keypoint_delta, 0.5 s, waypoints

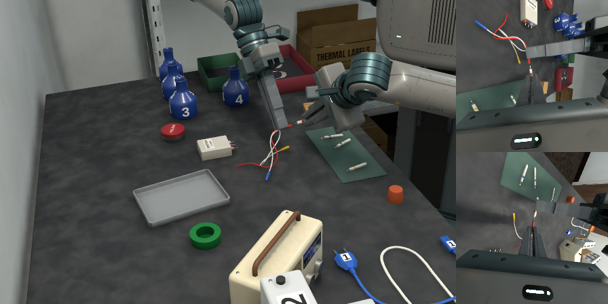R 71 607 1098, 25 81 -53, 35 -58 -73, 4. L 137 608 1116, -33 67 67, -29 -75 60, 6. Camera 1488, -4 52 85, 100 7 0

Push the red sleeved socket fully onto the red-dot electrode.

R502500501501498497498504503 L500500500501504497497496504
